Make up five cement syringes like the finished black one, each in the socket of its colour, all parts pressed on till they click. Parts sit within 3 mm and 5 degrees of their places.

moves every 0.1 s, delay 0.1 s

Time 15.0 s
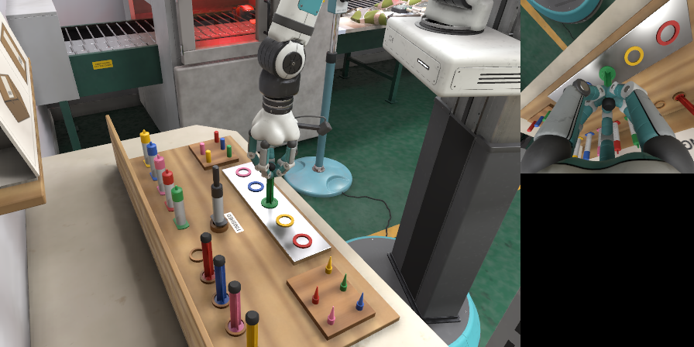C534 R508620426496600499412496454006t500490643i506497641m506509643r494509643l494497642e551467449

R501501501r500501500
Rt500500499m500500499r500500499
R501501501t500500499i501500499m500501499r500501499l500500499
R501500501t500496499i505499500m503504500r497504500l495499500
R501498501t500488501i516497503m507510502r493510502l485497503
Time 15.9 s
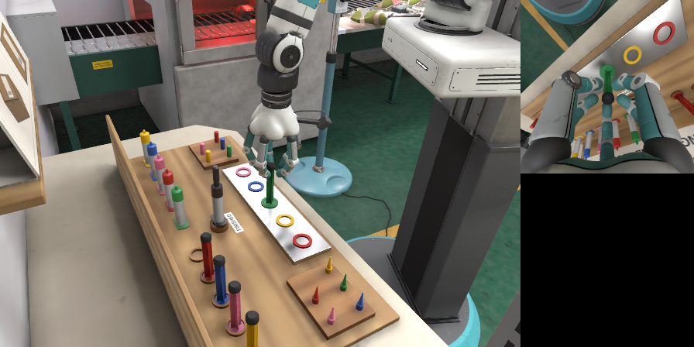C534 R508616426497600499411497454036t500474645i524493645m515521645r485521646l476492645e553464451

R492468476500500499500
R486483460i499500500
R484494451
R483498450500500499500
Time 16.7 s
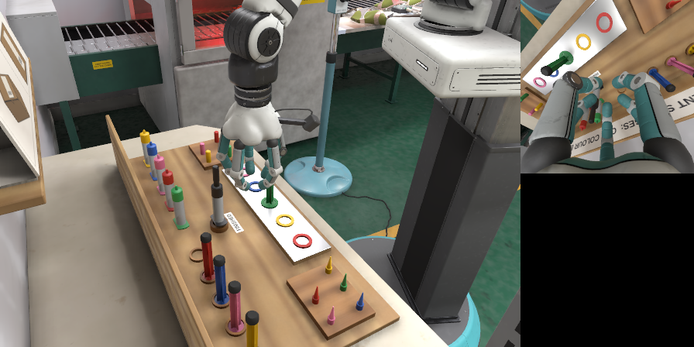C534 R497604394499600500411499454036t500474647i525492647m515521646r485521647l475492646e555469439

R484505451
R484507452
R486508458499500500500
R489508465
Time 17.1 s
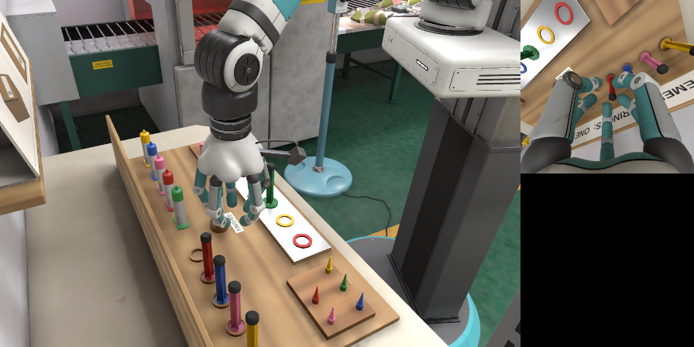C534 R489606373500600501411500454036t500474647i525492647m515521646r485521647l475492646e551483428

R492507477
R496506488
R499503496
hold
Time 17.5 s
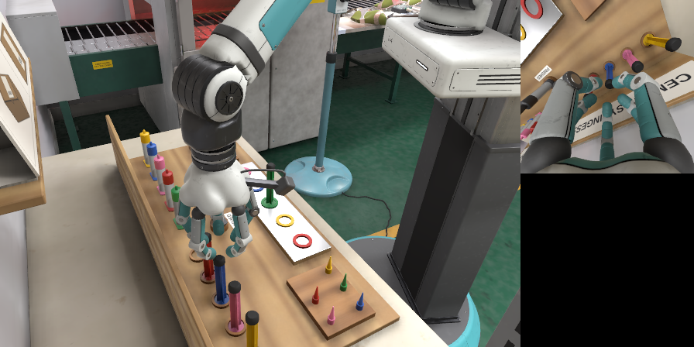C534 R486610362500600501411500454036t500474647i525492647m515521646r485521647l475492646e548494422

hold
hold
hold
R502506501
R503514501
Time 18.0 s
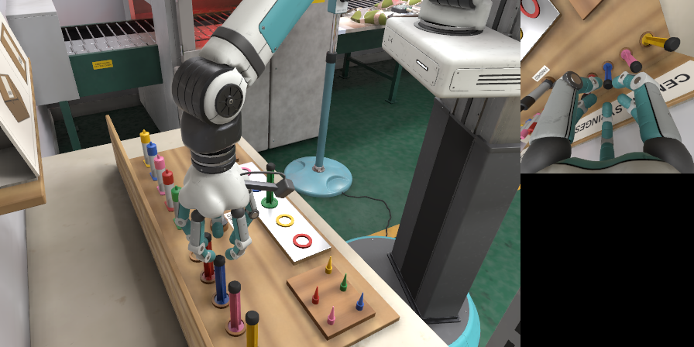C534 R485610361500600500411500454036t500474647i525492647m515521646r485521647l475492646e548494422

R503521502
R501523501
R501518501
R500509501
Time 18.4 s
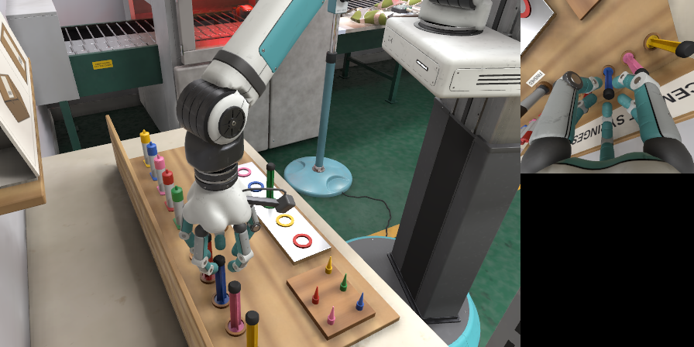C534 R486619361500600500411500454036t500474647i525492647m515521646r485521647l475492646e547499421

R501502502
hold
R501499501
hold
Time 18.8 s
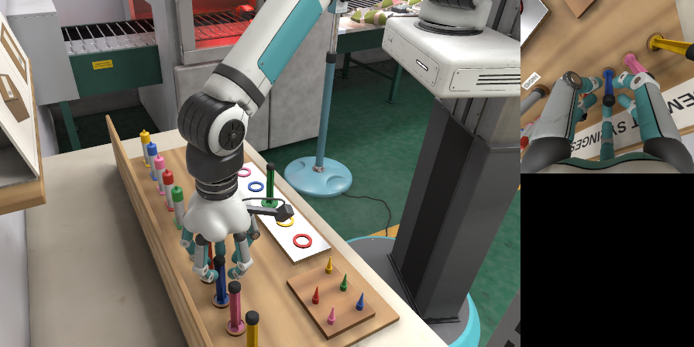C534 R486621361500600500411500454036t500474647i525492647m515521646r485521647l475492646e546501420

Rt500502500i498501500m499499500r501498500l501500500
Rt500505500i495502500m497496500r503495500l505502500
R501499501t500508500i492503500m495493500r505493500l508503500
R501500501t500510500i490503500m494491500r507491500l510503500
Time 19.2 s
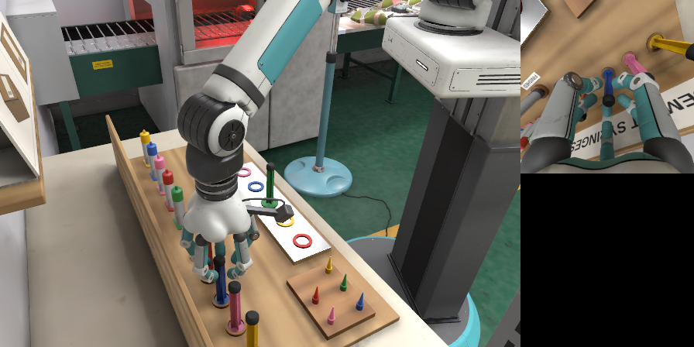C534 R486622361500600500411500454033t500476647i523492647m514520647r486520647l476492647e546501420

Rt500510500i489503500m494491500r504495500l511503500
Rt500505500i494502500m497495500r504495500l505502500
Ri497501499m498497499r502497499l503501499
R501499501t500507496i490504494m494491494r507490494l509503494
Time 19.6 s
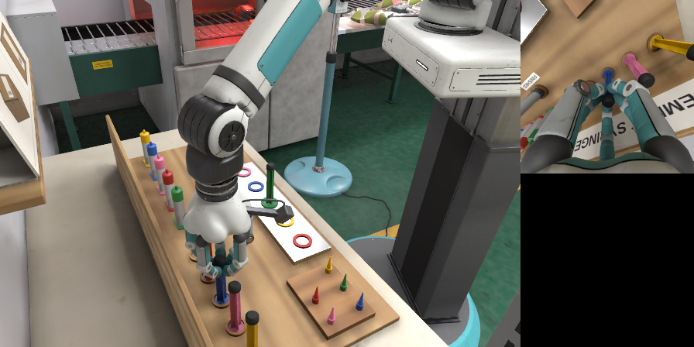C534 R486622361500600500411500454013t500487647i513496647m508512647r491512647l487496647e546501420

Rt500514492i481506487m488484487r513483487l519506488
Rt500518488i476508482m485479482r516478482l524508483
R501499501t500519488i476508482m485479482r516478481l523508483
Rt500518488i481508486m484479482l517509486
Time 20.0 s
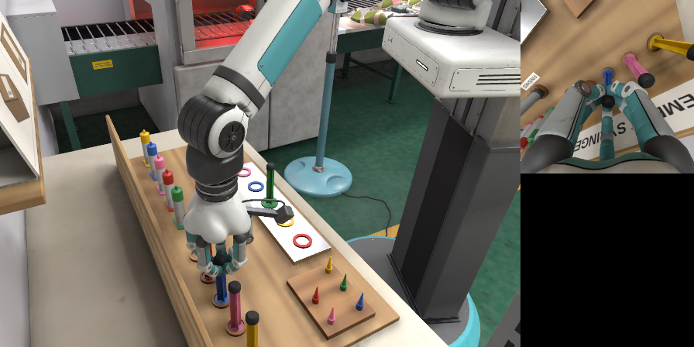C534 R486622361500600500411500454007t500489646i507496644m507509645r493509646l493496644e546501420

Rr515478481
R501493502
R501485502t500518488i483509487l517509487
R501475505500500499500
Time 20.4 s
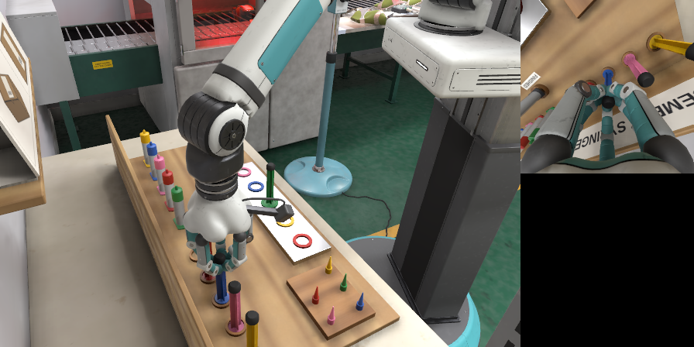C534 R486621361500600500411500454007t500489645i507496644m507509645r493509646l493496644e546500420

R503469512
R507470526501500498500i484509487m485479482l516509488
R513475540502500497500
R518482547502500496500
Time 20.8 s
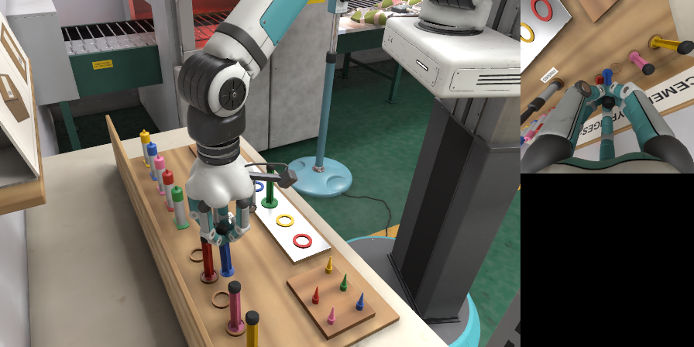C534 R488609369502600501411502454007t500489645i507496644m507509645r493509646l493496644e548490425

R522488549502500496500i485509488l515510488
R522493550502500497500
R519495550502500497500
R511497552502500496500
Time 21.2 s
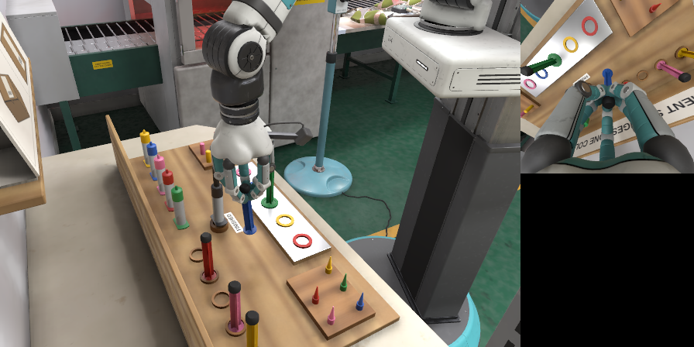C534 R496605390506600503412507454007t500489645i507496644m507509645r493509646l493497644e552476434

R503498553502500496500i486509489l514510489
R493500553502500497500
R487501552502500497500
R483503551503500496500
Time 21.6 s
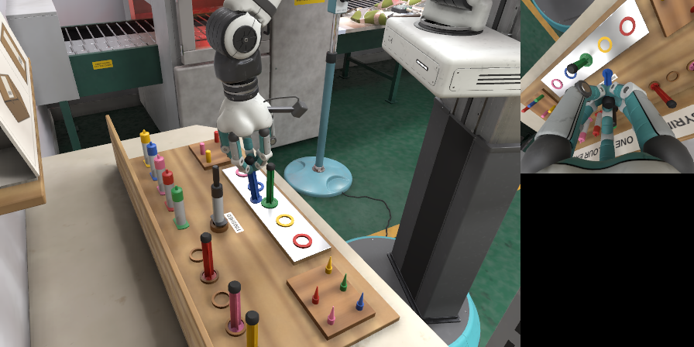C534 R496605412512599505412513454007t500489645i507496644m507509645r493509646l493497644e551470444

R483504550
R487505544502500498500i487510489r515477480l513510489
R494506536
R498506524
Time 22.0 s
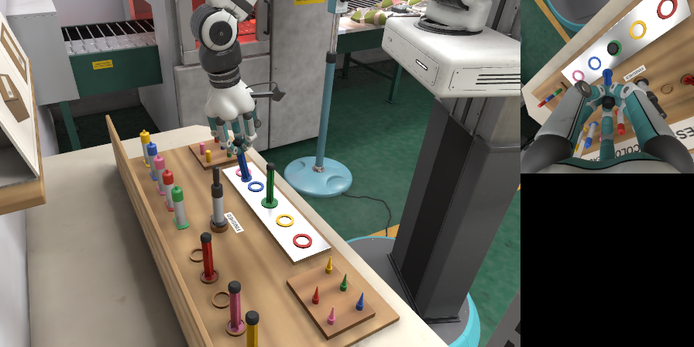C534 R490607432516598508413518454007t500489645i507497644m507509645r493509646l493497644e545471453

R500506514
R501503506i487510490m485478481l513511490
hold
hold
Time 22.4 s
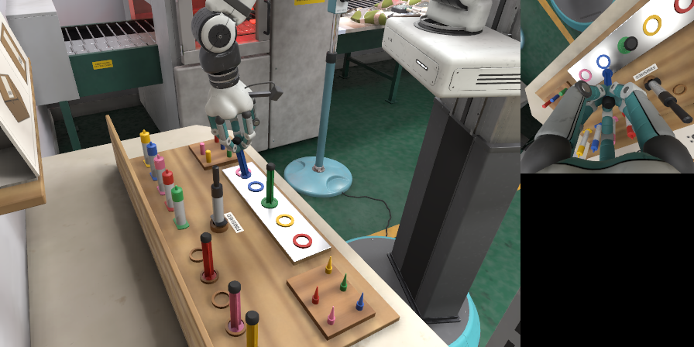C534 R489609437516598508413518454007t500489645i507497644m507509645r493509646l493497644e543471456

hold
hold
R507505504i488511491m486479482l511511491
R513512507500499499500
R514515508
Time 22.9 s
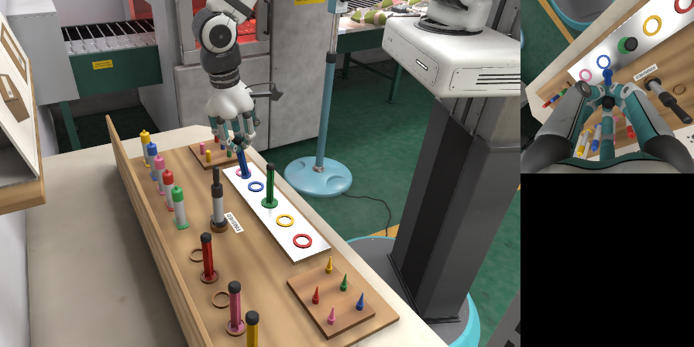C534 R490610437516598508413518454007t500489645i507497644m507509645r493510646l493497644e544471456

R512515507500500500500
R509512506i490511491r514477480l510511491
R506509504
R503506502
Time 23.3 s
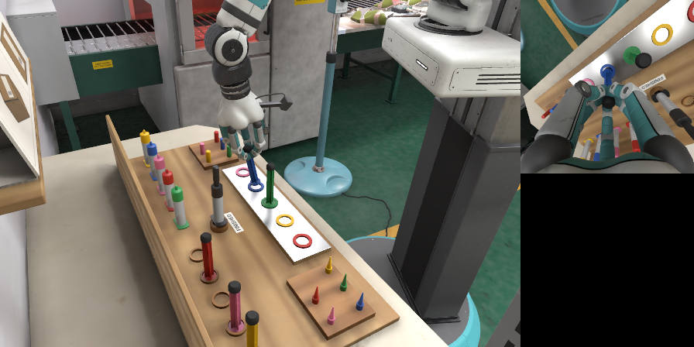C534 R495616440516598509413519454007t500489645i507497644m507509646r493510646l493497644e542473455

R501504501
R499502500
R499501500i490511492r514476479l510511492
hold
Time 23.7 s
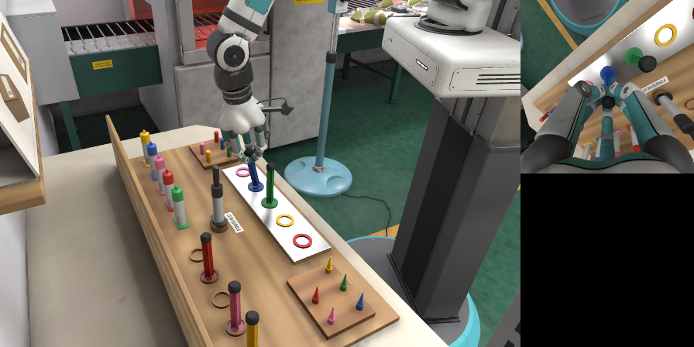C534 R496619440516598509413519454007t500490645i507497644m507510646r493510646l493497644e541474455

R501499501499500502500
R504499502497500505500
R507499504496500507500
R508499505495500509500i491511493l509511493
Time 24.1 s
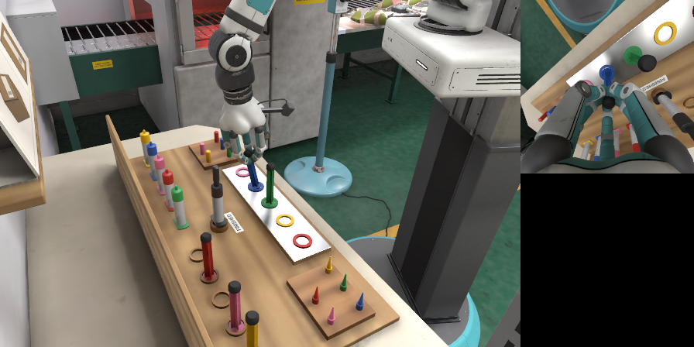C534 R496619440513599507413515454007t500490645i507497644m507510646r493510646l493497644e542473456

R509499505495500509500
R508500505496500508500
R507502505497500506500
R505506503498500504500t500517488i493511493m487478482l508511493
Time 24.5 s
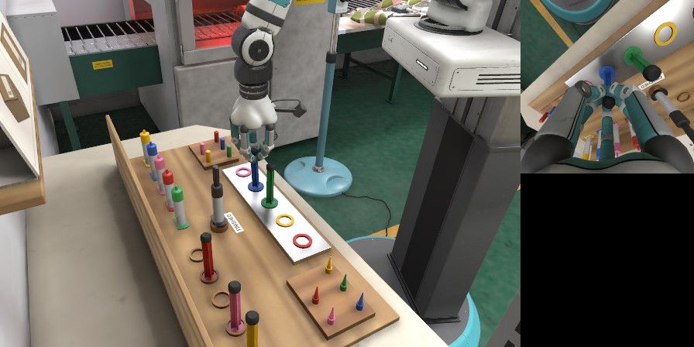C534 R499619441501600501412501453007t500490645i507497644m507510646r493510646l493497644e546468458

R504510502
R503514502
R502517501t500516490i481507485m486480483r515479483l518507485
R503517501t500518488i478508483m484478481r516477480l521508483
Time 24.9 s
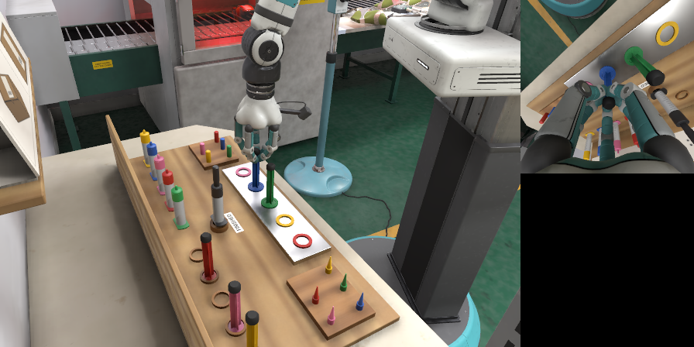C534 R500620442497600499412496453006t500490645i507497644m507509645r494509645l493497644e546467458

Rt500520486i476509480m483476478r518475477l523509480
Rt500521485i475510479m482475477r519474476l524510479
Rt500522484i475510478m482475476r519474475
R503515502t500517489i480508484m486480483r515479482l519508485
R502510501t500506496i493503495m495493495r506492495l507503495
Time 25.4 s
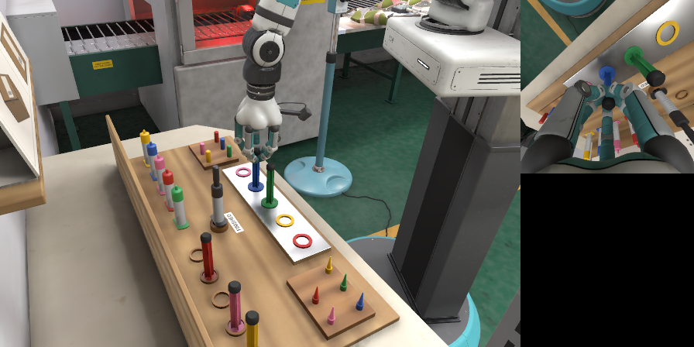C534 R499620442496600499412496453006t500489645i506496643m506509644r494509645l494497643e546468458

R501505501t500499500i500500501m500500501r500500501l500500501
R501503501i501500500m500501500r500501500l499500500
R501502501t500499500
R501502501i501500499m500501499r500501499l499500499
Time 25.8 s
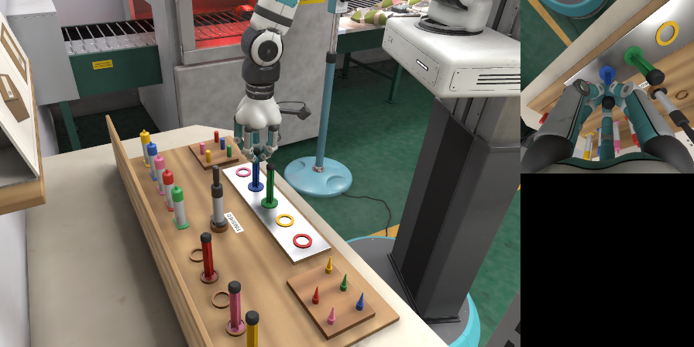C534 R499620442497600499412497453009t500487646i507495644m507510645r493510646l492495644e547467458

R501501501t500498500i503500500m501502500r499502500l497500500
Rt500493500i510498501m505507500r495506500l491498501
R501498501t500487501i518497503m508512502r492511501l483497503
R501490501t500489501i518497503m509513502r491512501l482496503
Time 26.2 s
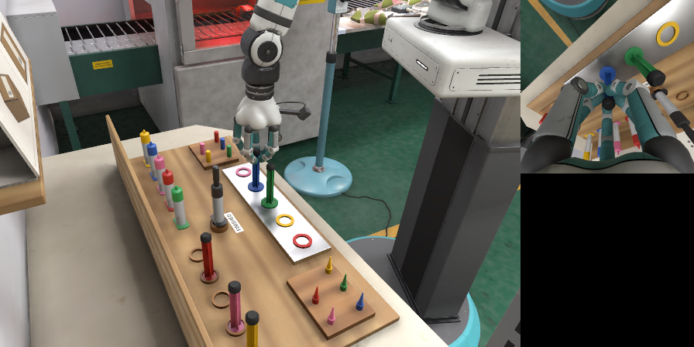C534 R500620442498600499412497453018t500483646i512494644m510514645r490513645l488494643e546467458

R501479500i510498502m504506501r495507501l490498502
R499468495i503499501m501501501r499502501l497499501
R497461488
R493464476500500499500
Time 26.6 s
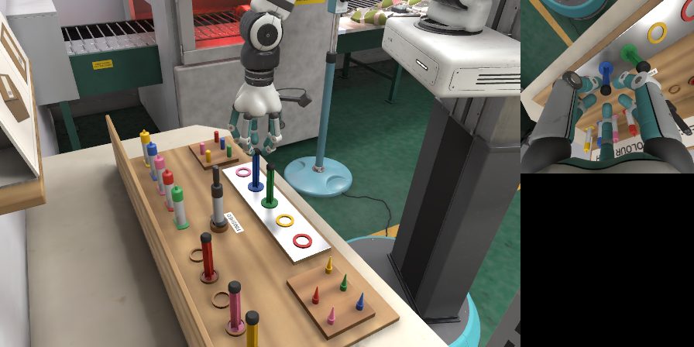C534 R499610440497600499412497453038t500474647i525492646m516522646r484522646l475492646e551463460

R489472464
R487480457
R487485455
R486488454500500499500
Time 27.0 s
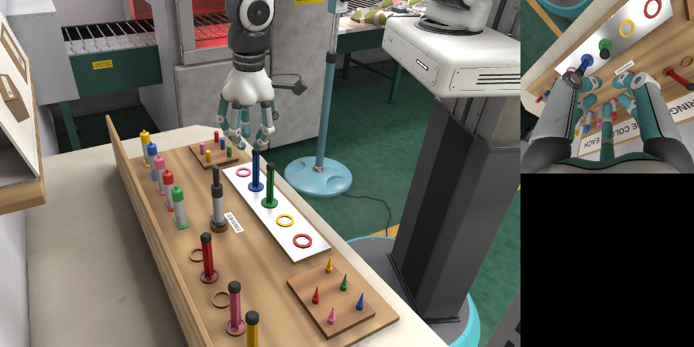C534 R494599424499600500412498453037t500474647i525492646m515521647r485521647l476492646e556460456

R486491453
R486495453
R486498453
R486501453
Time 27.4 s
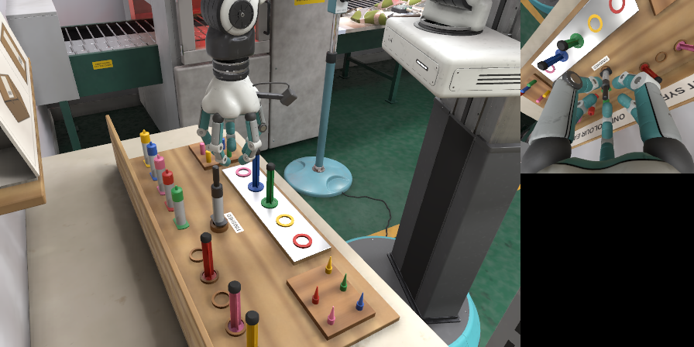C534 R488596404499600500412500453036t500474647i525492646m515521647r485521647l476492646e554466447

R486505453500500500500
R486511454
R487517457
R491522467499500500500
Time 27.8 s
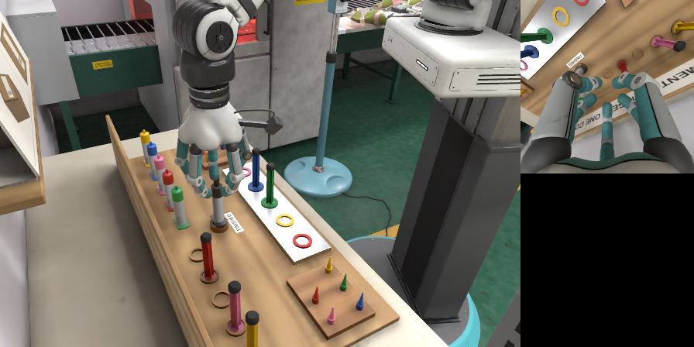C534 R481600383500600501412500453036t500474647i525492646m515521647r485521647l476492646e549477436

R494525478
R497520489
R499513497
R501505501
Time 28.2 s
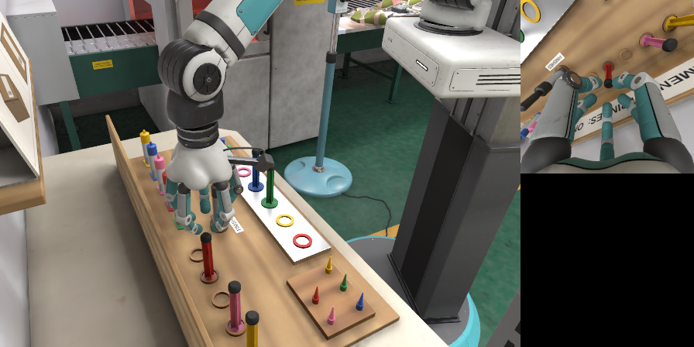C534 R479609374500600500412501453036t500474647i525492646m515521647r485521647l476492646e545490429

hold
hold
hold
hold
R500506501
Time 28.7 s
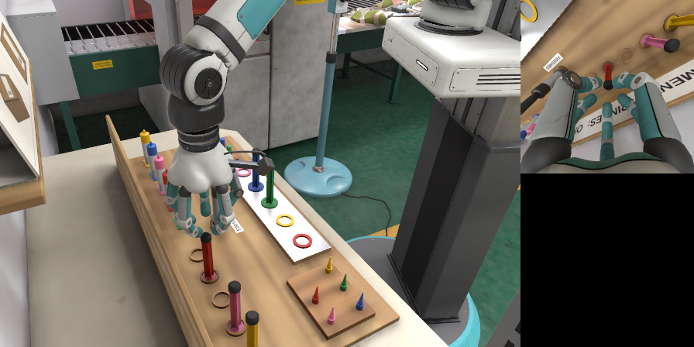C534 R479610374500600500412500453036t500474647i525492646m515521647r485521647l476492646e545491429

R501514501
R501521501
R501523501
R501518501
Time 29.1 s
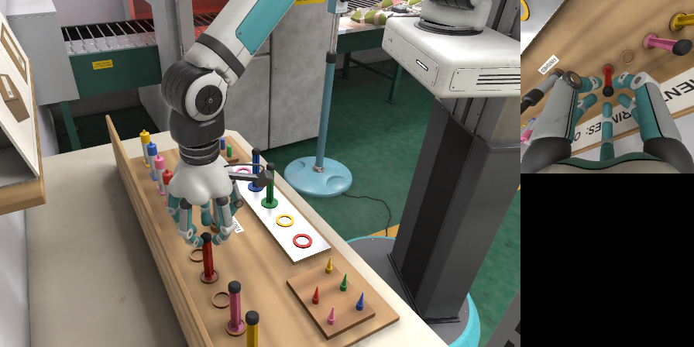C534 R479617374500600500412500453036t500474647i525492646m515521647r485521647l476492646e543494428

R501510501
hold
hold
hold
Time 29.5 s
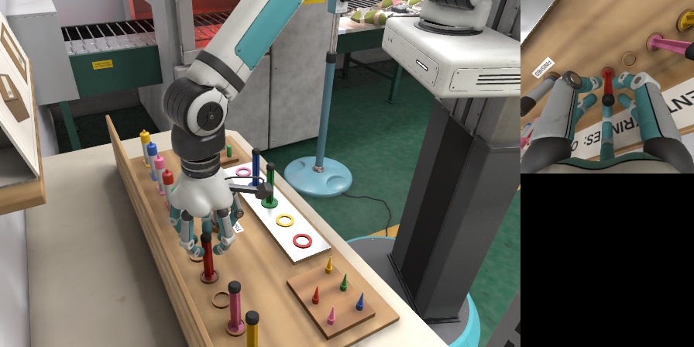C534 R479622374500600500412500453036t500474647i525492646m515521647r485521647l476492646e542498427

hold
R501500501t500502500i499500500m499498500r501499500
Rt500505500i496501500m497495500r503496500l504501500
Rt500508500i493502500m495493499r505493500l507503500
R501499501t500510500i490503500m493491499r506491500l510503500
Rt500511500i489504500m494491500r507491500l511504500
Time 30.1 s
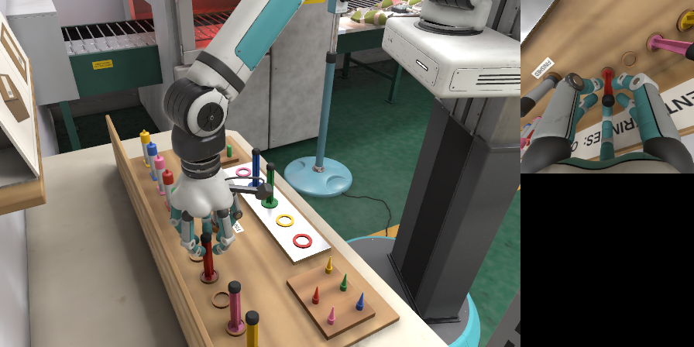C534 R479622374500600500412500453028t500478647i522493646m513517647r487518647l478493646e542498427

Rt500505500i495502500m497496500r503495500l504501500
Rt500504500i495502500m497496500r503496500l505502500
R501500501t500504497i494502497m496495496r504494496l505502497
Rt500512493i484505490m490486489r511486489l516505490
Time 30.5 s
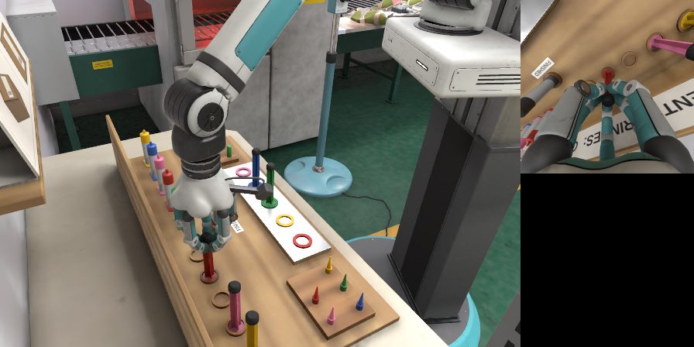C534 R479622374500600500412500453012t500486647i514496647m508511647r492511648l486495647e542498426

Rt500518488i477508482m484479481r516479481l523508482
Rm485480483l522507484
Rt500520487i477509482m484478480r517478479l519509485
R501493501t500521485i479510483m482476477r518476477l520510484
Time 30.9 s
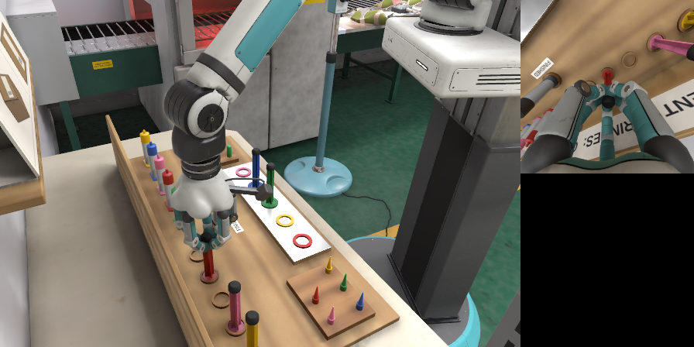C534 R479622374500600500412500453007t500489646i507496643m507509645r494509645l493496643e542498426

R501487502t500522484i478510481m481475475r518475475l521511482
R505478503501500498500i479510482
R510472506502500497500i479510482r518474475
R521470510502500496500t500522484m481474474r518473474
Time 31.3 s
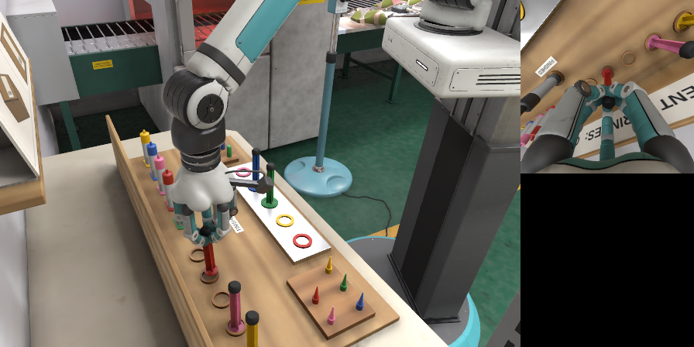C534 R479618375501600500411501453006t500489645i507496643m507509645r494509645l493497643e543495427

R532474515502500495500t500523483i478511481m481473473r519473473l521511482
R538481518503500495500
R541488519503499495500r519473472
R543494519503499494500i479511481
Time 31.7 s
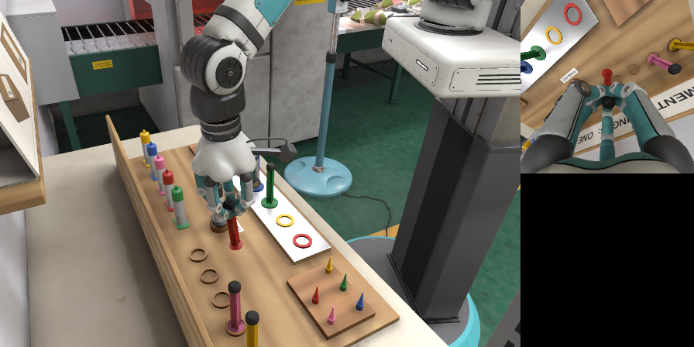C534 R491607380507600504412508454006t500489645i507496643m507509645r494509645l493497643e549482431

R542498519503500494500
R536503517502501495500
R529506514502500497500i479512482m480473472r519472472
R519507509
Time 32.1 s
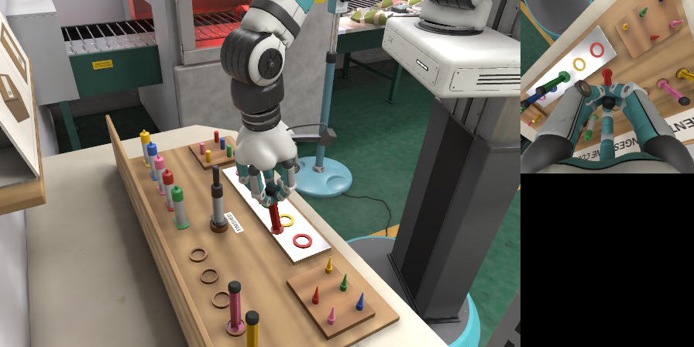C534 R508606388514599507413516454006t500490645i507496643m507509645r494509645l493497643e555474433

R510506505500500499500l520512483
R504503503
R502500502
Ri480513483r518472472
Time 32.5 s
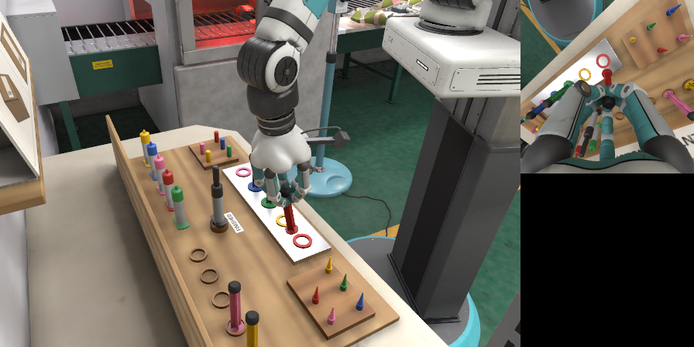C534 R514609390516598508413518454006t500490645i507497643m507509645r494509645l493497643e556473433

hold
hold
R508506504i481513483m481472472l519512484
R515512508
R516515508
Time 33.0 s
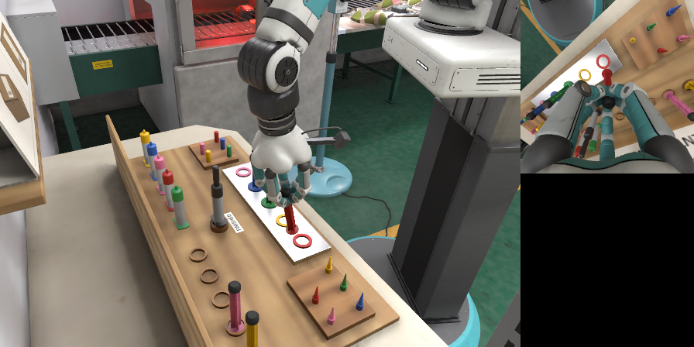C534 R515610391516598508413518454006t500490645i506497643m506509645r494509645l493497643e556473433

R513514507
R509513506i482513483l518513484
R505509504
R502506502
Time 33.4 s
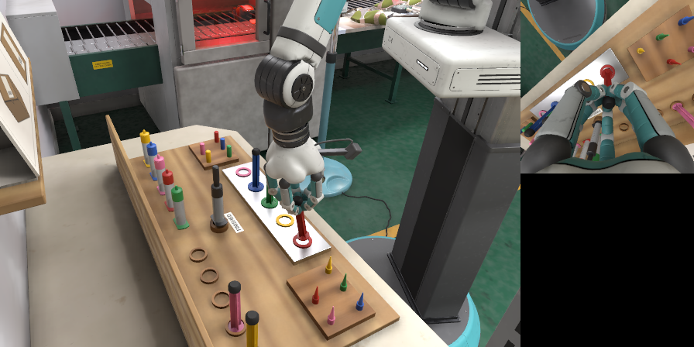C534 R520617393516598508413518454006t500490645i507497643m507509645r494509645l493497643e556474431

R501503501
R500502500i482514484r518471471l517513485
R499501500
R499500500499501501500
